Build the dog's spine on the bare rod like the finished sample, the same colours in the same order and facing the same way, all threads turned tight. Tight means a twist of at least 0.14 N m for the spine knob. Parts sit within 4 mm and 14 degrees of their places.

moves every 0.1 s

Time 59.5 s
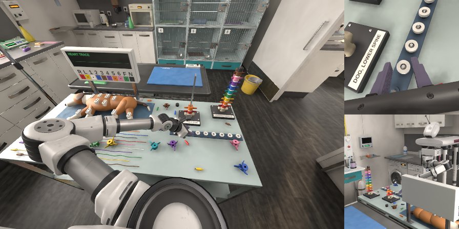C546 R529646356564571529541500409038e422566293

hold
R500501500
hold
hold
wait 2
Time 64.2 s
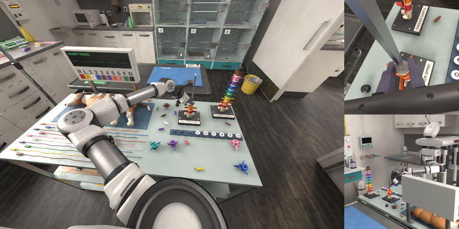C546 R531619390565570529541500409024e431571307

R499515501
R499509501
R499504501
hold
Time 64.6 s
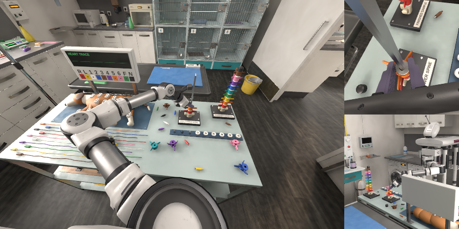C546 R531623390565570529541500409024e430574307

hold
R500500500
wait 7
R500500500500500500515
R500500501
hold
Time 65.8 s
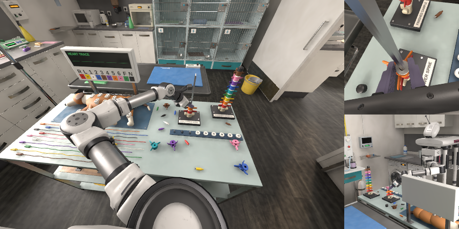C546 R531623390565570529541500409028e430573307

R500500501
hold
hold
R493493497
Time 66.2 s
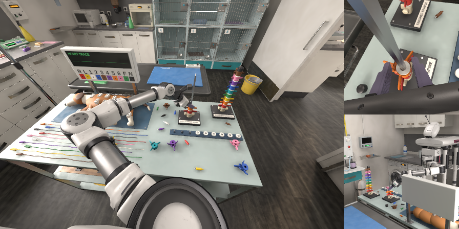C546 R531623390565570529541500409039e431573307

R485485493
R472478488500502500500
R463477484500504500500
R453484481499506500500
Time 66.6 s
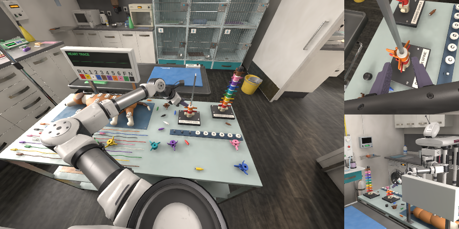C546 R518614385566570527538500407039e425572299

R449492480500508500500
R447500480500511500500
R446505480500512500500
R446509480499512500500
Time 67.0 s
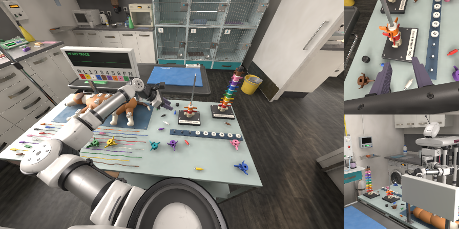C546 R496614376569571517524501403039e417579285

R446511481500512500500
R446512481500513500500
R446511481500513500500
R446511480499513500500
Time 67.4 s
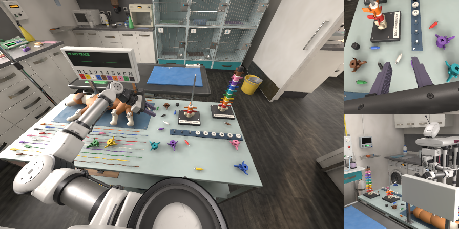C546 R473619368571570505506501400039e415586277

R446512480499512500500e498503493
R445512481500512500500e498499493
R445512481500513501500e500501498
R445512481500513501500e501502501
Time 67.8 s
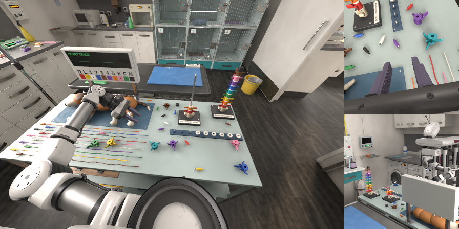C546 R450624360570570492488500401039e414588274

R446512481500512500500e501500504
R448512481499512500500e501490508
R451511482499512501500e502480510
R461508486500509501500e502478510
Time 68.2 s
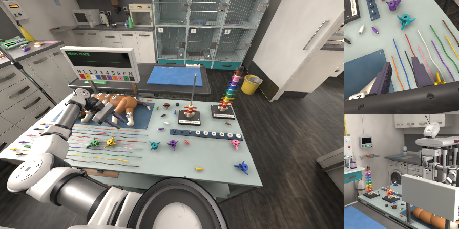C546 R429628352568570480472500404039e414584276

R471506490500506501500e502483510
R485503495500504501500
R495501499
hold
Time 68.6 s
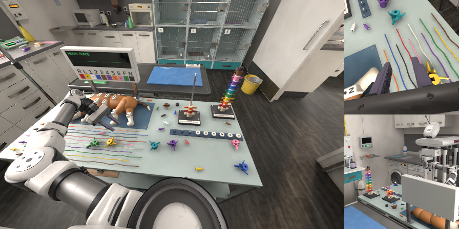C546 R423629351567571477468500405039e415579279

hold
B498503500
B492510500
B483520500
B476528500
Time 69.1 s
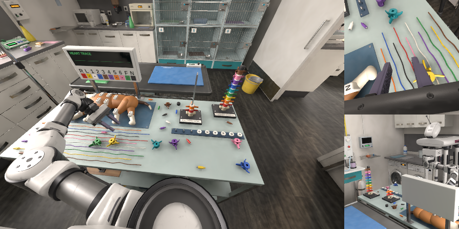C546 R423629351567571477468500405039e414579279

B475530500
B478526500
B485518500
hold
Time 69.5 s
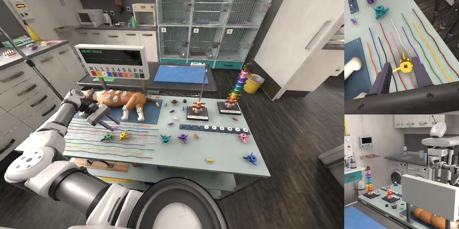C546 R423629351567571477468500405039e415579279

hold
hold
hold
hold
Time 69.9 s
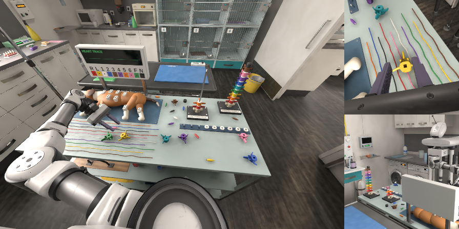C546 R423629351567571477468500405039e415579279

hold
hold
R499504500500500500540
R498509500500500500540
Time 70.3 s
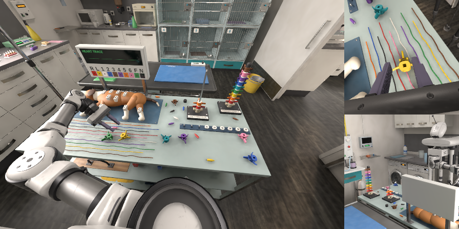C546 R423630351567571477468500405039e415579279

R498520501500500500540
R498528501500500500540
R500528499500500500540
R503521498500500500540
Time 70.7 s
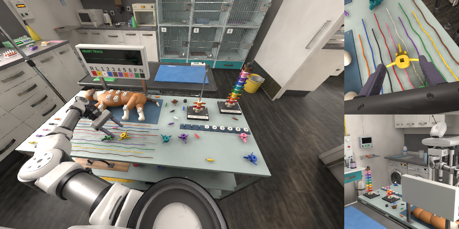C546 R423640351567571477468500405072e416585280

R503511499500500500532
R501504500
hold
R500500500
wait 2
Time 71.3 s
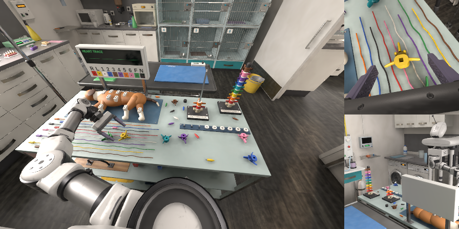C546 R423642350567571477468500405097e416586280

R506508499
R511515498500499500500
R511517497
R507513498500499500460
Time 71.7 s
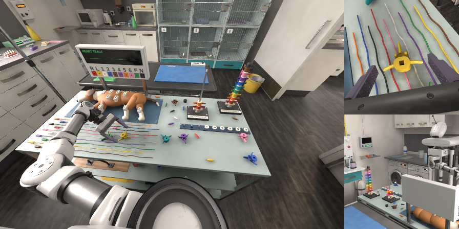C546 R426647350567571478469500405097e415589278

R504508499500500500460
R501504500500500500460
hold
hold
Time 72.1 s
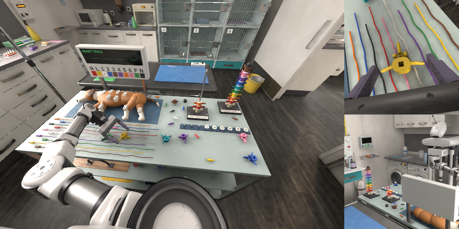C546 R427649349567570478469500405086e415590278

R500500500500500500460
R500500500500500500490
R500500500500500500490
R500500500500500500490
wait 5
Re501511498
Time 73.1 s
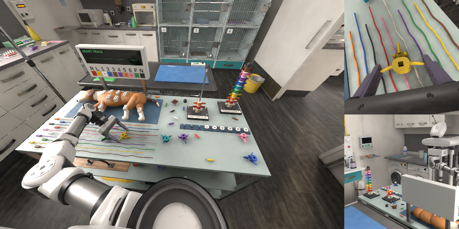C546 R427649349567571478469500405078e415590278

Re502519498
Re504524497
R500498500e504521498
R500491500e503514498
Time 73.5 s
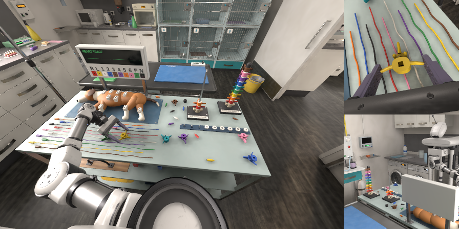C546 R427648350568570478469500405078e416598277

R501480500e500502498
R506467502500497501500
R513458504500493500500
R522455507500489500500
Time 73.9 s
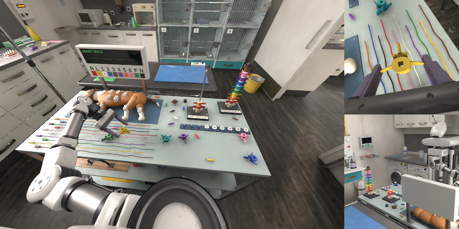C546 R431634351568571483475500403078e415597274

R531458510500485499500
R536462512500483499500
R537466512500481499500
R538470513500481499500
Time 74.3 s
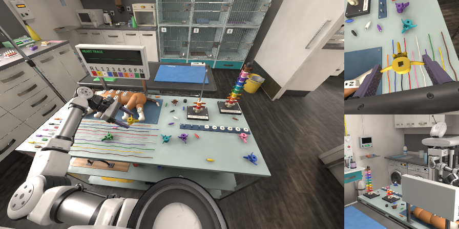C546 R446619356570571501501500400078e413593267

R538472513500481499500
R538474513500481500500
R538474513500481500500
R538475513500481499500e497484492
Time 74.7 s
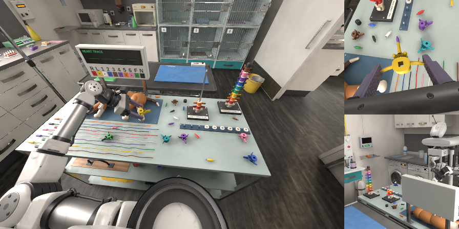C546 R462607361568571520528500404078e412590262

R537475513500480499500e497480494
R537475513500480500500
R538475513500481500500
R538475513500481500500
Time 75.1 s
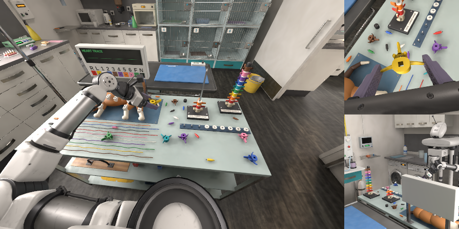C546 R478596366559571538553500415078e411579262

R537475513500481500500
R536475513500481500500
R537475513500481499500
R538475512500481499500
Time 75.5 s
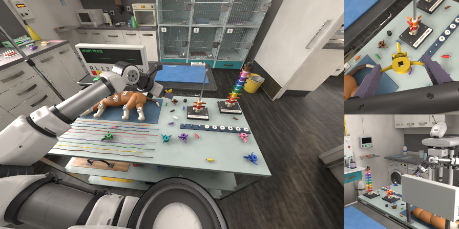C546 R494585371547571552574500433078e414560266

R537475512500481500500e519445518
R537475513500481500500e520459527
R538475513501481500500e521477539
R538476515500480500500e522490548
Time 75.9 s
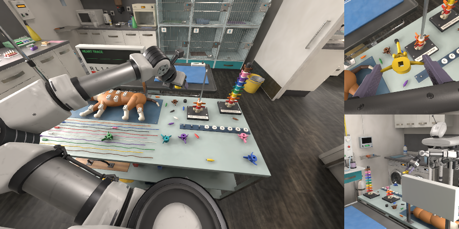C546 R510576377531571563590500456078e422544278

R539475516500480500500e528494555
R541476518500481500500e535497560
R542478520501482500500e542501562
R541482523501485500500e546508560
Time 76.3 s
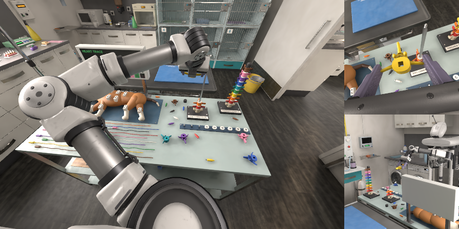C546 R527566384513571569598500481078e436542302

R538488524500488500500e546514554
R530494521500493500500e537510538
R522498516501497500500
R511499509501499500500
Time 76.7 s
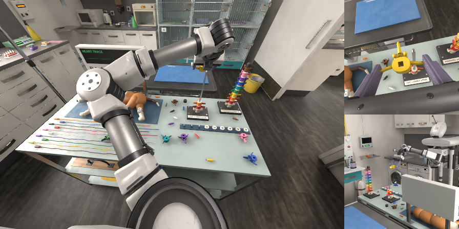C546 R539564392507571570599500490078e452546319

hold
hold
hold
R510501511
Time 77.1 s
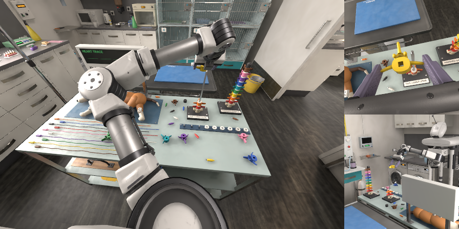C546 R540563393507571571600500490078e453546320

R519502521500499500500
R519503520
R512503513500499500500
R505504506
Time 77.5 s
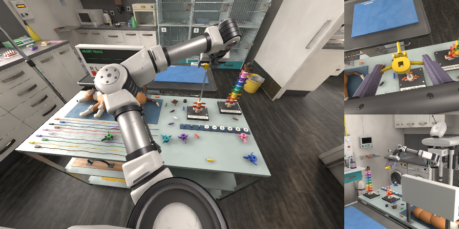C546 R546565400506571570600500492078e461545324

R502507502
R500510501
R500512500
R500516500
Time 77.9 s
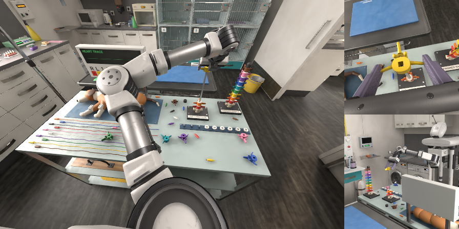C546 R547569400506571570600500491078e461547325

R500520500
R500530500
R500539500
R500548500
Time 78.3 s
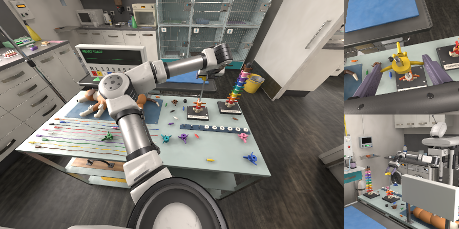C546 R547583401506571570600500491078e459552326

R499552500
R500554500
R500553500
R500551500
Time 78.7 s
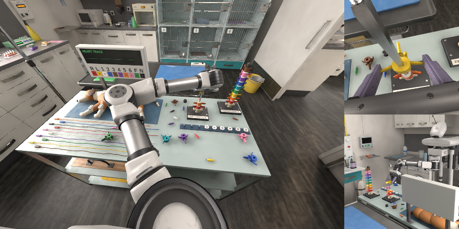C546 R546605400506571570600500491078e457563328

R500546500
R500535500
R500523500
R500514500
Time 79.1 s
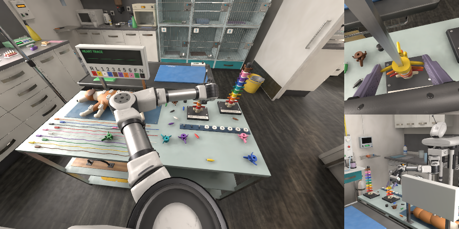C546 R546619400506571570600500491078e457571329

R500508500
R500504500
hold
hold
R500500500500500500518
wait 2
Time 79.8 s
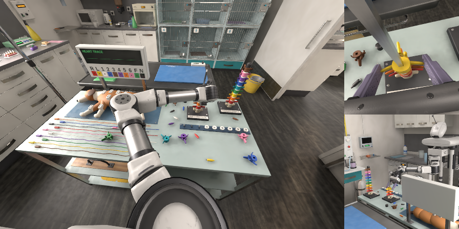C546 R547620400506571571600500491078e457572329

hold
hold
hold
hold
hold
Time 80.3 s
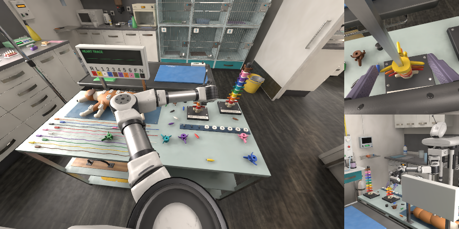C546 R546620400506571570600500491096e457572329

R499493493
R499485484
R499478473
R500477465
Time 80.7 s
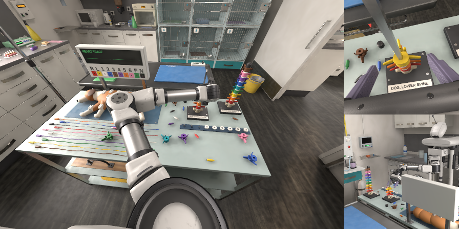C546 R546615394506571571600500491096e455569328

R503488462
R507502463500500500460
R511518462500500500460e506504504
R514529460500501500460e511509507
